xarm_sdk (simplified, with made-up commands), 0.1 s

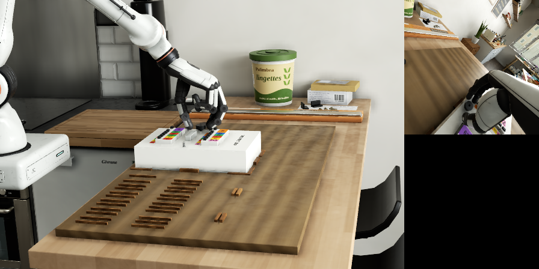R 577 196 103, -1 0 -100, 95 31 -1, 36, tips 21 38 177, 34 95 178, 9 95 178, -14 57 94, -30 55 84. Base. Camera 1034 -1577 544, -24 94 -25, 97 24 -4
arm.set_servo_cartesian([577.1, 195.6, 102.8, -179.7, 0.0, 107.8])
arm.set_gripper_position(225)
arm.move_thumb(21.2, 37.6, 176.7)
arm.move_index(34.0, 94.7, 177.6)
arm.move_middle(8.9, 95.2, 177.6)
arm.move_ring(-14.2, 57.3, 93.6)
arm.move_little(-30.1, 55.1, 84.5)
base.move(0.0, 0.0, 0.0)

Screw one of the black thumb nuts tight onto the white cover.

arm.set_servo_cartesian([577.4, 195.0, 102.5, -179.8, -0.1, 113.6])
arm.move_thumb(21.2, 37.5, 176.7)
arm.move_index(33.9, 94.3, 177.6)
arm.move_middle(8.9, 95.7, 178.4)
arm.move_ring(-14.3, 57.3, 92.9)
arm.move_little(-29.7, 55.0, 84.5)
base.move(-0.1, 0.0, 0.0)
